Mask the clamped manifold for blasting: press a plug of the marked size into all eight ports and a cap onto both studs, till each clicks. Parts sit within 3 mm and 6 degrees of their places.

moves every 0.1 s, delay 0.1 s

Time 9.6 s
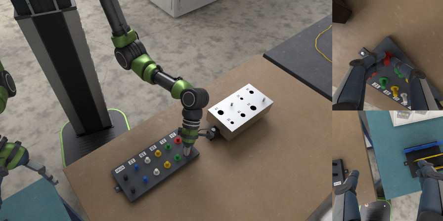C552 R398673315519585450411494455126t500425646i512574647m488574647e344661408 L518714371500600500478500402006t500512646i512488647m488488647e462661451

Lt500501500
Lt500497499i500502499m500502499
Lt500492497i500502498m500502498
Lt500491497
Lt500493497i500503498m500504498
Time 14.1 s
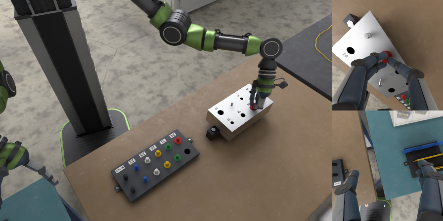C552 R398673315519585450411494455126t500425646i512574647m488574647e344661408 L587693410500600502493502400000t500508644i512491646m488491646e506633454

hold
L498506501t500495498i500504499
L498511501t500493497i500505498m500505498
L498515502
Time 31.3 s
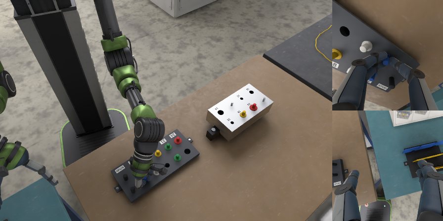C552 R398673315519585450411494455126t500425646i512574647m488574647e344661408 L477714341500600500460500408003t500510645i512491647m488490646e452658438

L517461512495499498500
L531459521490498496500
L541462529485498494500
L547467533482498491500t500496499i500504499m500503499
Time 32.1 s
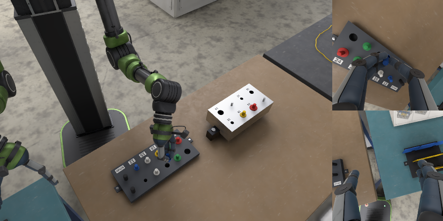C552 R398673315519585450411494455126t500425646i512574647m488574647e344661408 L502693356516594470463478410002t500510645i512491646m488490647e451665458

L556481536493496490500
L557482536498496493500i500503499
L558483536503495497500t500497499m500503499
L558484535508495501500
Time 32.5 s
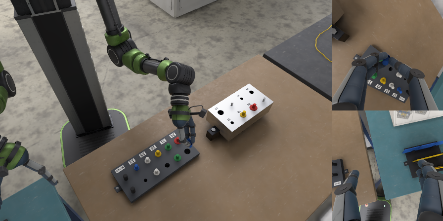C552 R398673315519585450411494455126t500425646i512574647m488574647e344661408 L521687368526590466465476409002t500510645i512491646m488490647e454665461

L558486535513496506500
L558486534516496510500
L557488533517497513500t500496499m500504499
L556490533517497515500t500495498i500504499m500504498
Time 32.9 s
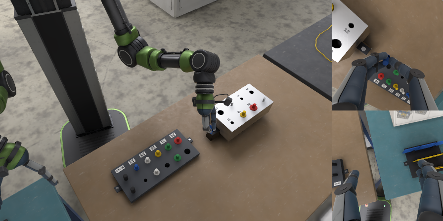C552 R398673315519585450411494455126t500425646i512574647m488574647e344661408 L540683379518597481471487405002t500510645i512491646m488490647e469659454

L556493533516497515500
L554497533514497514500
L543504527510498511500
L529509519
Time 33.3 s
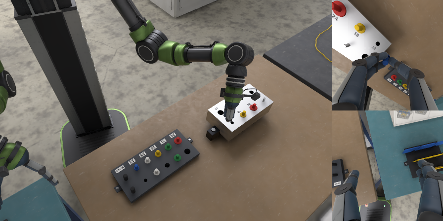C552 R398673315519585450411494455126t500425646i512574647m488574647e344661408 L558683389503600498475498403001t500509645i512492647m488490646e488648449

L514509511503499503500
L505505505
Lt500497499i500503499m500503499
hold
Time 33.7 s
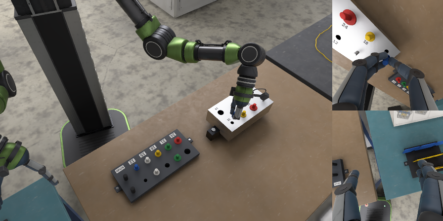C552 R398673315519585450411494455126t500425646i512574647m488574647e344661408 L562685392500600500476500403001t500509645i512492647m488490646e491645449

hold
hold
L499508501
L499517501501500499500
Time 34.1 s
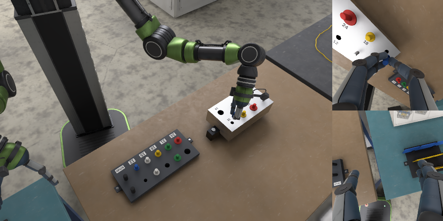C552 R398673315519585450411494455126t500425646i512574647m488574647e344661408 L562686392500600500476500403002t500510645i512492647m488490646e491645449

L499521501
L499519500
L499516500
L499513501
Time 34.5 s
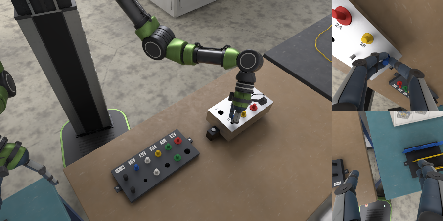C552 R398673315519585450411494455126t500425646i512574647m488574647e344661408 L562693392500600501476501403002t500510645i512492647m488490646e490646449

L499508501
hold
hold
hold
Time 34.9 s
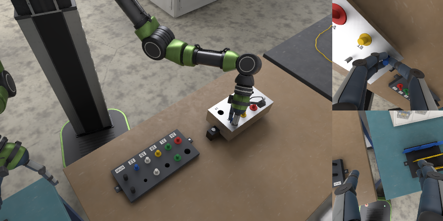C552 R398673315519585450411494455126t500425646i512574647m488574647e344661408 L562695392500600501476501403002t500510645i512492647m488490646e490646449

L499503501t500495498i500504499m500505499
L499507501t500494497i500505498m500506498
L499511501t500493497
L499514501t500492497i500505498m500506498
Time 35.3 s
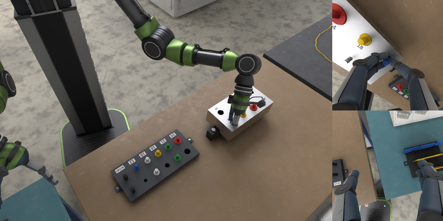C552 R397673315519585450411494455126t500425646i512574647m488574647e344661408 L562695392501600501476501403001t500510645i512493646m488491646e490646449

L499515500t500492497
L499513500i500505498m500506498
L499508500
L499503501
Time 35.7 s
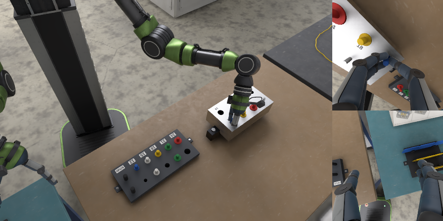C552 R397673315519585450411494455126t500425646i512574647m488574647e344661408 L562696392501600501476502403001t500510645i512493645m488491645e490646449

L499498501
L499494501
L499493501
hold
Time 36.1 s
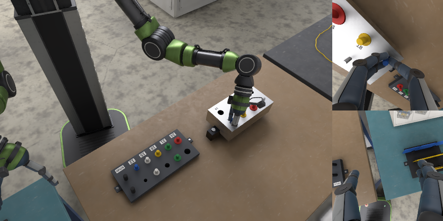C552 R398673315519585450411494455126t500425646i512574647m488574647e344661408 L562695391500600502476502403000t500509645i512493646m488490646e490646449

hold
hold
hold
hold
L499495501t500496498i500502499m500504498
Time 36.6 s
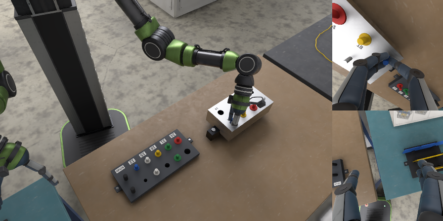C552 R398673315519585450411494455126t500425646i512574647m488574647e344661408 L562695391500600501476501403000t500509645i512494645m488490647e490646449

L499492501t500501500i500499500m500501500
L499482501t500502500i500498500m500498500
L496472500499500499500t500503500i500496500m500497500
L483468496497500497500t500503500i500496500m500497499
L467470491495500494500t500506500i500491501m500494500
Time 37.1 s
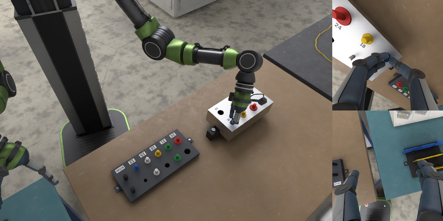C552 R398673315519585450411494455126t500425646i512574647m488574647e344661408 L562689392501600500476501403005t500512645i512492645m488488647e489647449

L453479488491500489500t500506500i500492501
L446487486488500486500
L442496485485500484500i500496500
L441502485483501485500i500498500
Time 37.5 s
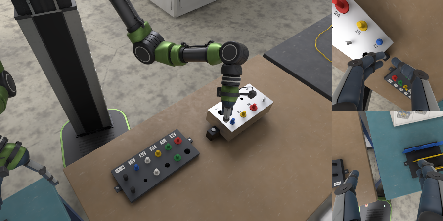C552 R398673315519585450411494455126t500425646i512574647m488574647e344661408 L548682387514599490476494403018t500518645i512484646m488483647e473658454

L440506484483501487500
L438509483485501490500
L436512482490501496500
L436514481496501503500
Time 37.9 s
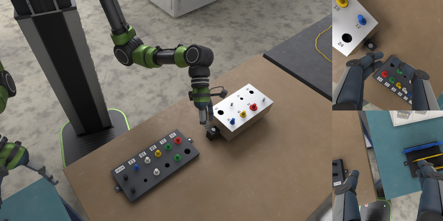C552 R398673315519585450411494455126t500425646i512574647m488574647e344661408 L529684381527592473473480406019t500518645i512483646m488482647e453666464

L439516481503501509500
L442518481509501513500
L446519481513501515500
L448520482516501515500
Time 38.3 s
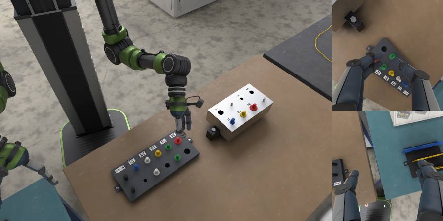C552 R398673315519585450411494455126t500425646i512574647m488574647e344661408 L509690375518595476474482405019t500518645i512483646m488482647e448667465

L449524482517500514500
L451529483517500512500
L463531488512500509500
L477529493508500505500
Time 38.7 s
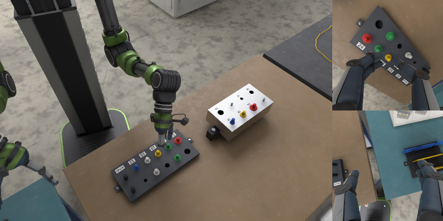C552 R398673315519585450411494455126t500425646i512574647m488574647e344661408 L492699369503600495475496403019t500518645i512483646m488482647e449666459

L489520498
hold
hold
hold
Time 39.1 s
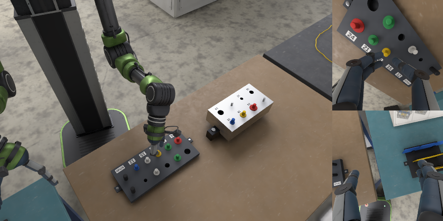C552 R398673315519585450411494455126t500425646i512574647m488574647e344661408 L488705368500600500476500403019t500518645i512483646m488482647e448666458

hold
L500511500
L501522501t500498500i500502500m500503500
L501527501t500497499m500503499
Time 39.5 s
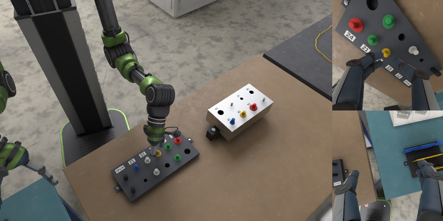C552 R398673315519585450411494455126t500425646i512574647m488574647e344661408 L488708368500600500475500403018t500518645i512483646m488483647e448666458

L500523501t500498500m500502500
L500514501t500498499m500502499
L499507501t500500501m500501500
Lt500498499i500502499m500502499
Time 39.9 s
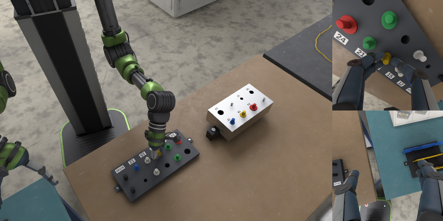C552 R398673315519585450411494455126t500425646i512574647m488574647e344661408 L489714368500600500475500403014t500516645i512485646m488485646e448666459

Lt500498500i500503500m500502500
Lt500496500i500504500m500504500
Lt500497501i500503501
Lt500497501i500504501m500504501
